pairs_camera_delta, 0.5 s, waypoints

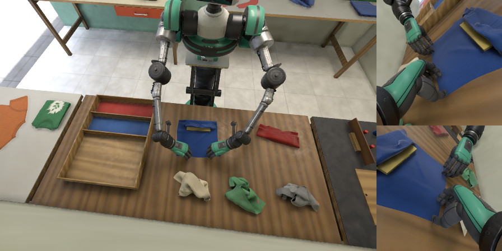R -34 159 991, 0 53 85, 99 13 -8, 41, tips 15 19 124, 21 74 125, 4 74 126, -12 75 122, -28 77 109. L 157 157 992, -4 54 84, 100 -4 8, 40, tips 14 -19 125, 21 -74 126, 4 -74 125, -13 -75 121, -28 -77 109. Base. Camera 962, 1 -48 -88

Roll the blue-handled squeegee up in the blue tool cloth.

R: position x=+5 y=+2 z=+2 rotation rx=+0.0 ry=+0.1 rz=-0.1 grip=-17 thumb thumb_x=+0 thumb_y=+8 thumb_z=+1 index index_x=+0 index_y=-9 index_z=+0 middle middle_x=+0 middle_y=-11 middle_z=+0 ring ring_x=+0 ring_y=-9 ring_z=+0 little little_x=+0 little_y=-9 little_z=+0 | L: position x=-4 y=+0 z=+1 rotation rx=+0.0 ry=-0.1 rz=+0.1 grip=-18 thumb thumb_x=+0 thumb_y=-8 thumb_z=+0 index index_x=+0 index_y=+12 index_z=+0 middle middle_x=+0 middle_y=+9 middle_z=+0 ring ring_x=+0 ring_y=+8 ring_z=+0 little little_x=+0 little_y=+9 little_z=+0 | base forward=+0 left=+0 turn_left=+0.0
